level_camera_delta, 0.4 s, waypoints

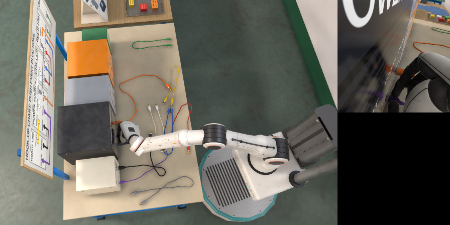R -253 1640 510, -42 90 -4, -10 0 99, 0, tips 23 52 154, 26 81 157, 9 64 89, -14 61 79, -31 59 72. Base. Camera 1683, 2 93 38, 100 -3 0

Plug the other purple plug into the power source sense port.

R498497498500500501500t500498500i500501500m500499500r500500500l501500500 B500501500
